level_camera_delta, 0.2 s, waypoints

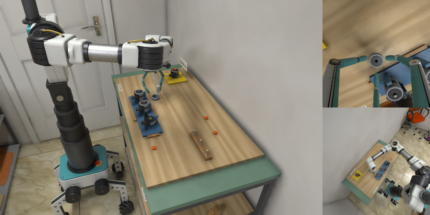R -56 718 1148, 0 100 -1, -68 -1 -74, 61, tips 0 -37 199, 32 19 200, -32 19 199. Base. Camera 782, -2 59 81, 100 3 0

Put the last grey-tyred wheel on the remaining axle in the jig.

R500504500500501500500t500501500i501501500m499501500 B500500500
